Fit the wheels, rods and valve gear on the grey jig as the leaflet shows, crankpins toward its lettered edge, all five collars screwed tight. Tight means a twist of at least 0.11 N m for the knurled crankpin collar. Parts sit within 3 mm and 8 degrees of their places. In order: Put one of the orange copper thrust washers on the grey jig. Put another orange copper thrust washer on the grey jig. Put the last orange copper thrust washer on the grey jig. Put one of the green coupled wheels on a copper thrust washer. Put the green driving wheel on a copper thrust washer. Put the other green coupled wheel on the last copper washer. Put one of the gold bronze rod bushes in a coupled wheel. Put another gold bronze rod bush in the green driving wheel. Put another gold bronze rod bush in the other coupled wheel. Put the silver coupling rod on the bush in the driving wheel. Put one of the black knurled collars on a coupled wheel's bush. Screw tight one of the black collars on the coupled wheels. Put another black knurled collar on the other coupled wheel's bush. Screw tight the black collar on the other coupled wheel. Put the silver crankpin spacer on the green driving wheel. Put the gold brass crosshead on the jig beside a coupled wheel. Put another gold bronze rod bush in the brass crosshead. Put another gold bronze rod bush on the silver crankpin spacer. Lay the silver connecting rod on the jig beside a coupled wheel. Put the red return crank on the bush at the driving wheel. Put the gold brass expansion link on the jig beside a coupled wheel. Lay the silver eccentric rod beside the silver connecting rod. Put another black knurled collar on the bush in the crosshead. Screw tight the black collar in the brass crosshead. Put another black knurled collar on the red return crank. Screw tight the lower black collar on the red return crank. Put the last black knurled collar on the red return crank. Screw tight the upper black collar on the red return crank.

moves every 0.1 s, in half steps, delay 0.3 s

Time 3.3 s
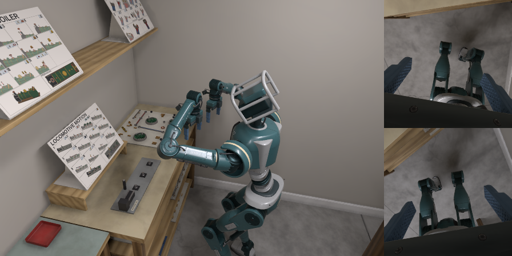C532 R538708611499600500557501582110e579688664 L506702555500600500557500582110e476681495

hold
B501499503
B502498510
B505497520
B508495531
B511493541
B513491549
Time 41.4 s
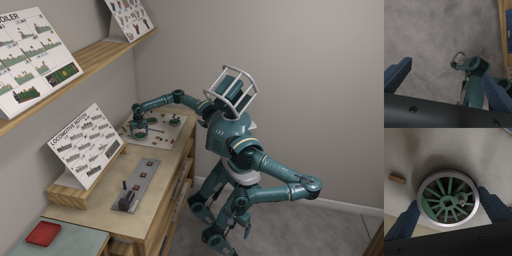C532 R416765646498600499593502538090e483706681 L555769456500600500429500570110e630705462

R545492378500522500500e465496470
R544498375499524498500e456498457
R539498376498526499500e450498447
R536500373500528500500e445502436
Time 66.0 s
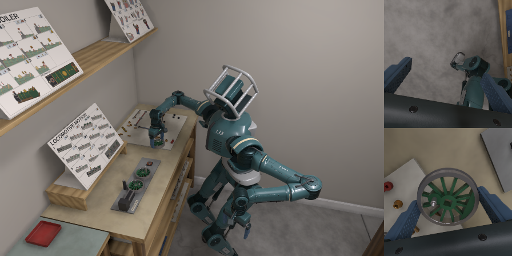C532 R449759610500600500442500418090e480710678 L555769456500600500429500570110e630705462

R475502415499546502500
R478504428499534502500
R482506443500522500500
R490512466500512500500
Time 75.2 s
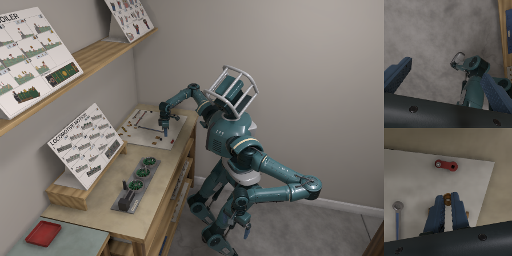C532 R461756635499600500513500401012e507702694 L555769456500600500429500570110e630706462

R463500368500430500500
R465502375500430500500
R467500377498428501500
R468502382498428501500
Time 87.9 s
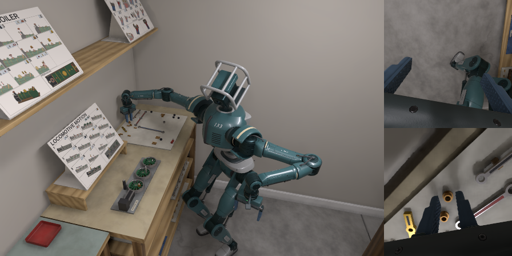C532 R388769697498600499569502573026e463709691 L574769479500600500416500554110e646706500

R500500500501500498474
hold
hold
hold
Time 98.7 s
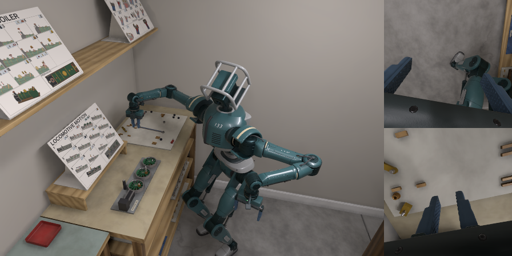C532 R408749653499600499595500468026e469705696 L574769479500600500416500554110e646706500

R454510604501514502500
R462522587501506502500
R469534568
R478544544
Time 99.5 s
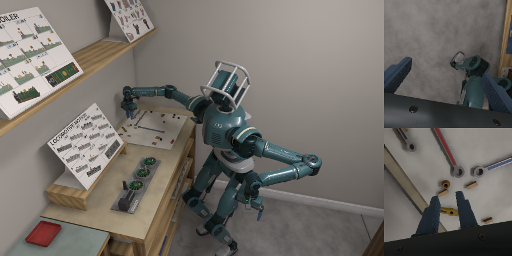C532 R392757687499600499588501452026e468706695 L573769479500600500416500554110e646706500

R501508498
hold
hold
hold
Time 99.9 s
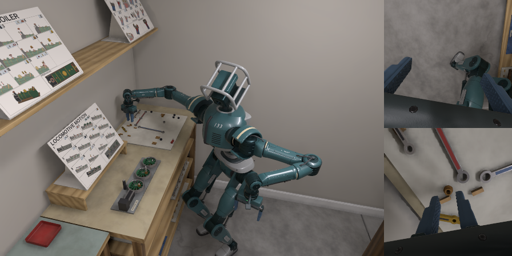C532 R392762687499600499588501452026e467707695 L574769479500600500416500554110e646706500

R498514501
R498526501
R500532500
R500530500
R500524500
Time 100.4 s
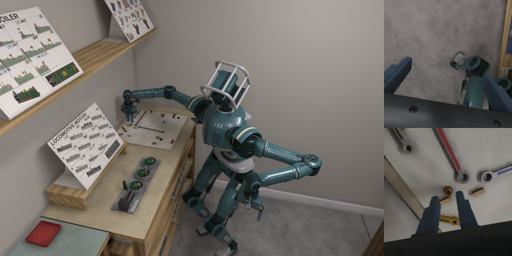C532 R392764687498600499588501452026e467707695 L574769479500600500416500554110e646706500

R500518500
R502510501
hold
hold
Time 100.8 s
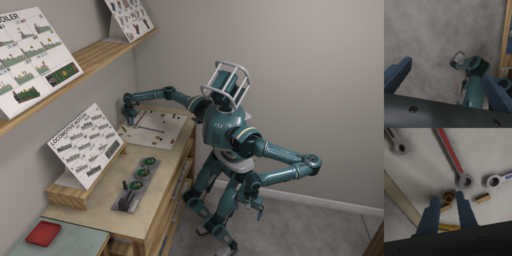C532 R392770687499600499588501452026e467708694 L574769479500600500416500554110e646706500

R500500500500500500474
hold
hold
hold
hold
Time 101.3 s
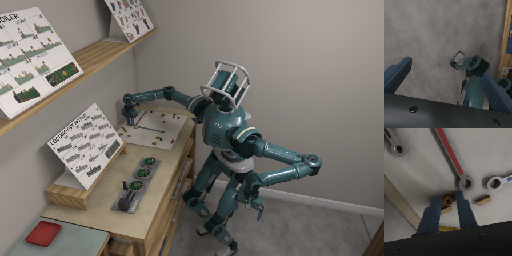C532 R392770687499600499588501452021e467708694 L574769479500600500416500554110e646706500

hold
R500498500500500500515
R500498500500500500504
hold
R500498500
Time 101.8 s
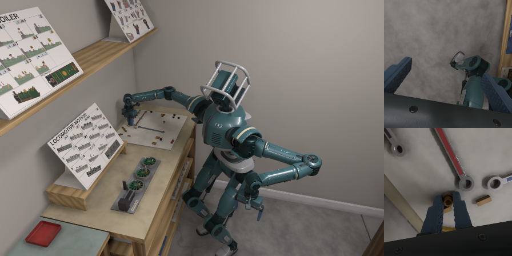C532 R392770687499600499588501452019e467708694 L574769479500600500416500554110e646706500

R500498500500500500479
hold
hold
hold
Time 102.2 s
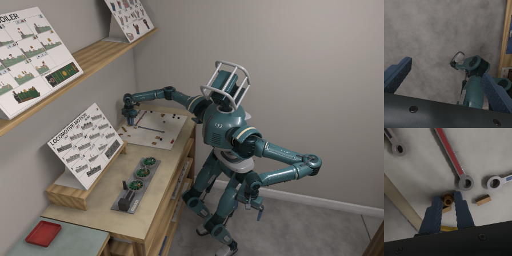C532 R392770687499600499588501452016e467708694 L574769479500600500416500554110e646706500

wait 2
R500484500
R501466498
R506440485
R514424464500498500500
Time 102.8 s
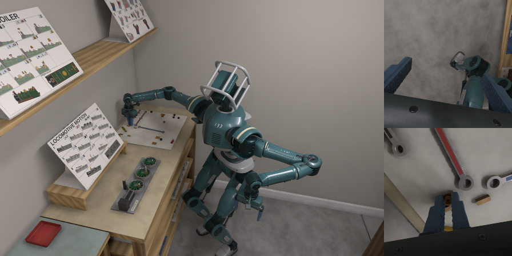C532 R392770687499600499588501452012e467708694 L574769479500600500416500554110e646706500

R528434433500490500500
R542456406501480498500
R550480389501470498500
R552494383499464498500
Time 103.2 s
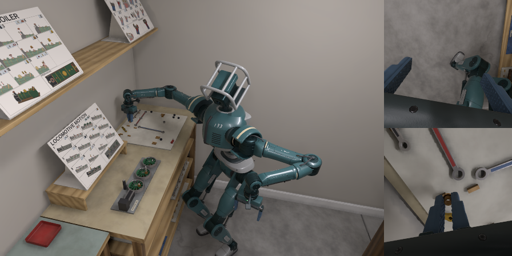C532 R394757682498600499588502453012e469705696 L574769479500600500416500554110e646706500

R552502382498460499500
R553502380498456499500
R555502380499454498500
R555502380499450498500
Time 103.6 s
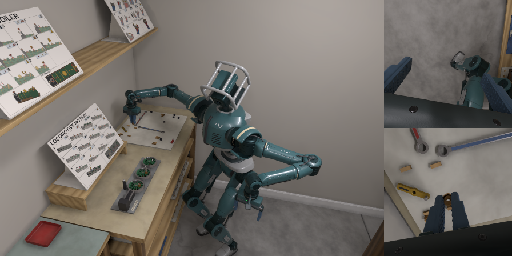C532 R405753660498600500596501474012e470705697 L574769479500600500416500554110e646706500

R554502382498450499500
R553500380498448499500e452514456
R552500383500450500500
R552500382500450500500
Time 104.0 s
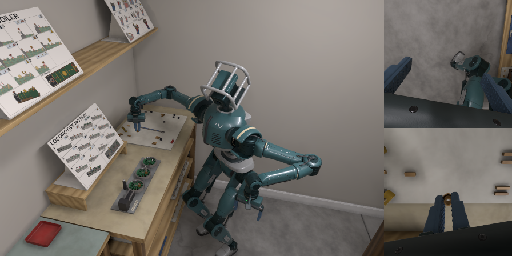C532 R417753635499600500600501508012e464708692 L574769479500600500416500554110e646706500

R554500382499452498500
R552500383499456498500
R548500391498462499500
R545500400500468500500
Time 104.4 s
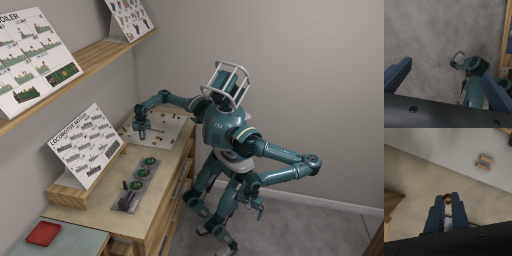C532 R428753611499600499590502543012e453712678 L574769479500600500416500554110e646706500

R540502413500476500500
R535504424500482500500
R529506437498486499500
R524508448498490499500
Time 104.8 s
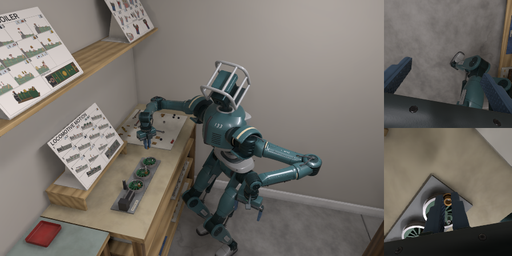C532 R438753591499600499577501563012e445715664 L574769479500600500416500554110e646706500

R515514469
R506520485500498500500
R501516496
R500508500
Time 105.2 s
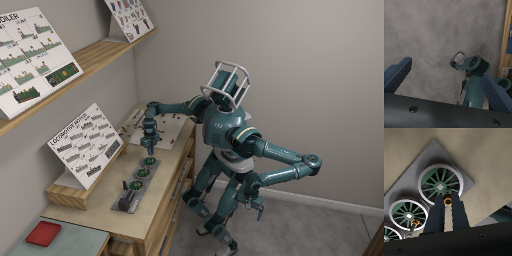C532 R444754577500600499570501571012e442717651 L574769479500600500416500554110e646706500

hold
hold
hold
R500502500
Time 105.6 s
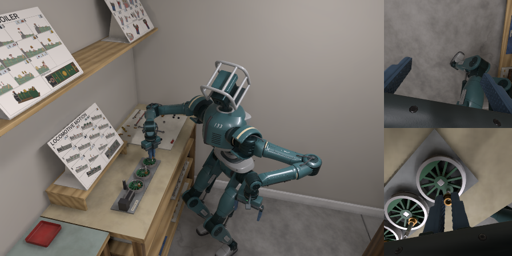C532 R445757575500600499569501572012e442719649 L574769479500600500416500554110e646706500

R499506502
R499510502
R500510500
R500510500
R500512500499500502500
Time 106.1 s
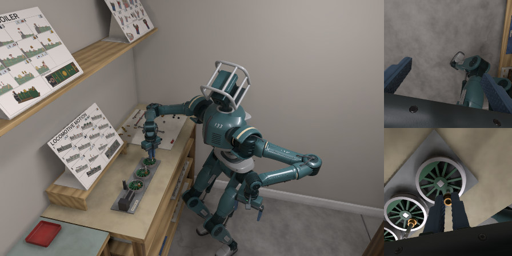C532 R445758576500600499569501572012e442719649 L574769479500600500416500554110e646706500

R500512500
R500510500
R500510500
R500512500
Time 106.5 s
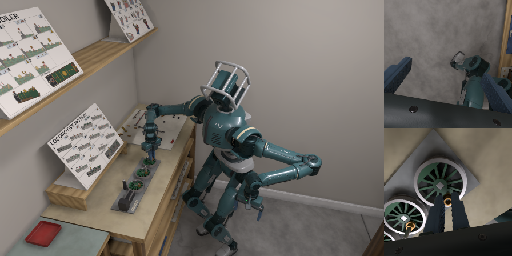C532 R445761576499600499569502572012e442720650 L574769479500600500416500554110e646706500

R500512500
R500514500
R500512500
R500510500
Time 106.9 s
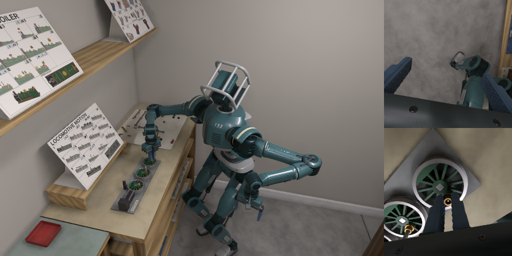C532 R445763576499600499569502572012e442721650 L574769479500600500416500554110e646706500

R500508500
hold
hold
R500500500
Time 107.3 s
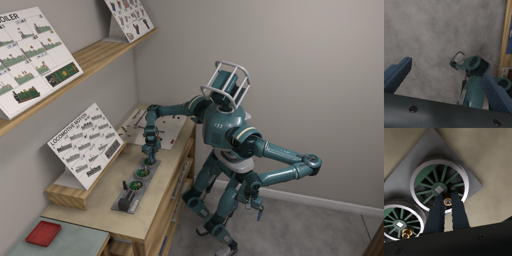C532 R445765576499600499569502572012e442722650 L574769479500600500416500554110e646706500

hold
hold
hold
R500500500500500500514
R500500500500500500508
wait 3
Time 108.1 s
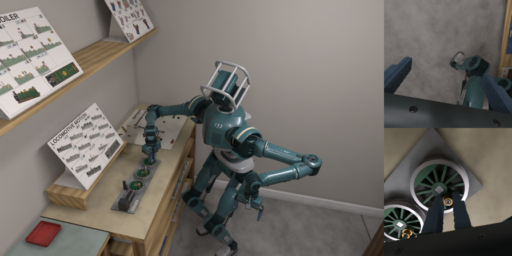C532 R445765576499600499569502572024e442722650 L574769479500600500416500554110e646706500

hold
hold
hold
R500480500
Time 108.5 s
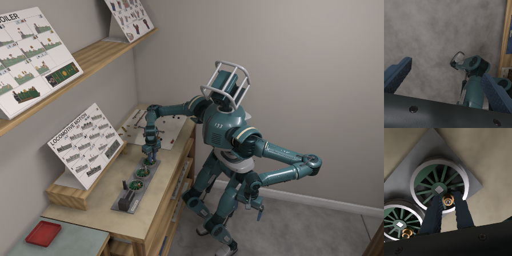C532 R445765576499600499569502572020e442722650 L574769479500600500416500554110e646706500

R498462508
R488462544500504500500
R479476587501508498500
R470486618501516498500
R470496627500520500500
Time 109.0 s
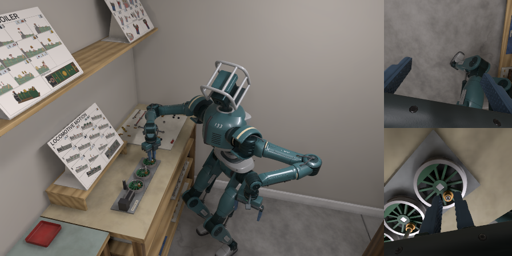C532 R445760577499600499569502572020e442720650 L574769479500600500416500554110e646706500

R472500629500522500500
R472500629500524500500
R469500630501528498500
R470500627502530499500
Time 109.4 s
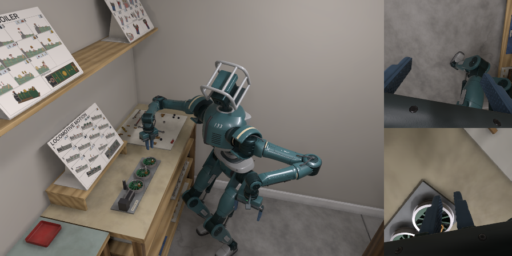C532 R438757604499600498579502562020e453714678 L574769479500600500416500554110e646706500

R470500629502532501500
R470500629500534500500
R469500630500534500500
R470500629502534501500
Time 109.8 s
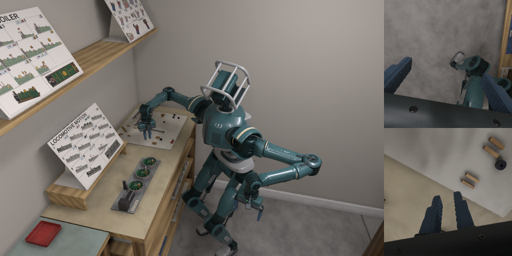C532 R432757628499600499588501547020e465708692 L574769479500600500416500554110e646706500

R470500629502534501500e559476528
R470500627500534500500
R470500629500532500500
R472500629502530501500
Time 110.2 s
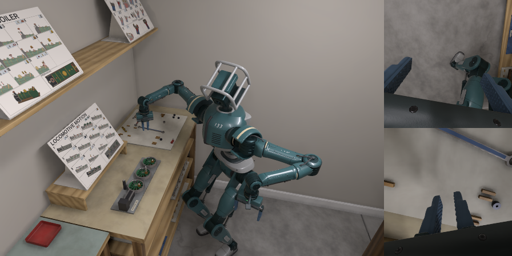C532 R425757654499600499597502523020e480699703 L574769479500600500416500554110e646706500

R470500627502530501500
R470500627502528501500
R472502619500524500500e494506498
R475502609500520500500e486512496
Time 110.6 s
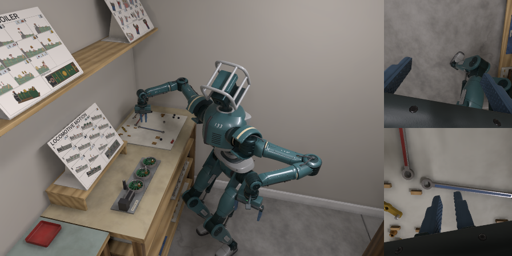C532 R417757685499600499600501497020e489695707 L574769479500600500416500554110e646706500

R477502595502516501500e479516494
R480506584502512501500
R483514564502508501500
R487518548
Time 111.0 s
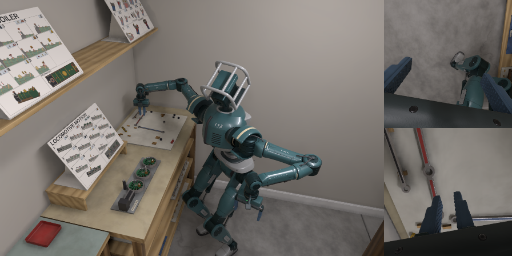C532 R411757708499600499598501482020e487697706 L574769479500600500416500554110e646706500

R493522527502502501500
R497522512
R498516501
R498508499
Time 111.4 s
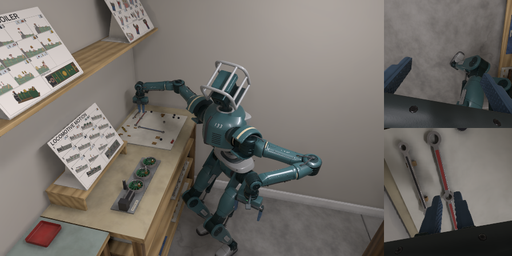C532 R409761719499600499598501478020e482699704 L574769479500600500416500554110e646706500

hold
hold
hold
R500512500
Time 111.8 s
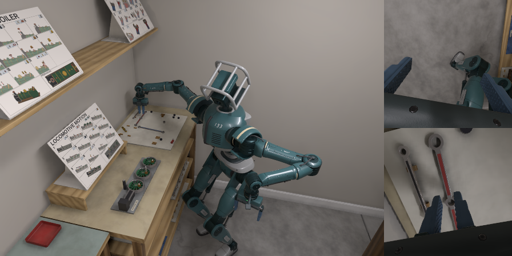C532 R408763719498600499597502478020e482700704 L574769479500600500416500554110e646706500

R500526500
R501532498499502498500
R501530498
R500524500500500500500
R500518500
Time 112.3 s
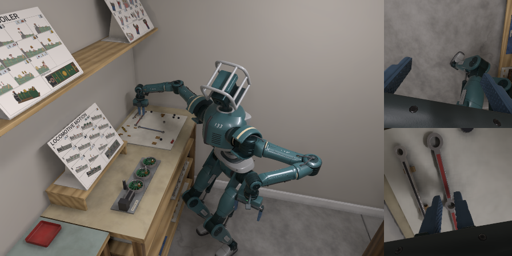C532 R408767719498600499597501478020e482700704 L574769479500600500416500554110e646706500

R500510500
hold
R500500500
R500500500500500500480
